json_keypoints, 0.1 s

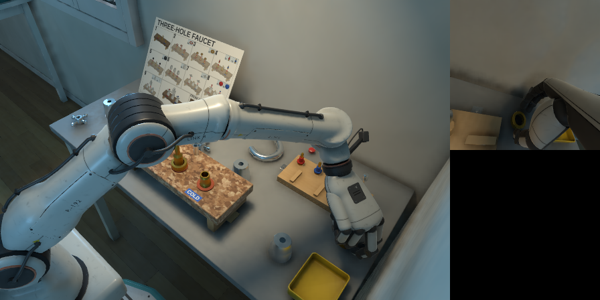R 627 -457 35, 0 0 -100, -36 -93 0, 54, tips 21 29 177, 34 104 178, 9 104 178, -14 57 94, -30 56 85. Base. Camera 86 -519 777, 54 47 -70, 66 -76 -1
{"arm": {"points": [626.6, -457.8, 155.3, 640.0, -423.0, 35.4, 613.4, -491.7, 35.2], "thumb": [21.4, 28.9, 176.5], "index": [34.0, 103.9, 177.7], "middle": [9.0, 104.0, 178.1], "ring": [-14.0, 57.0, 93.7], "little": [-29.9, 55.7, 84.8]}, "base": [0.0, 0.0, 0.000]}

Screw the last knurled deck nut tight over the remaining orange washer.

{"arm": {"points": [627.0, -458.3, 149.0, 640.5, -423.4, 29.2, 613.8, -492.3, 28.9], "thumb": [21.1, 28.5, 176.5], "ring": [-14.1, 57.0, 93.7], "little": [-29.5, 55.8, 84.9]}, "base": [0.0, -0.2, -0.001]}
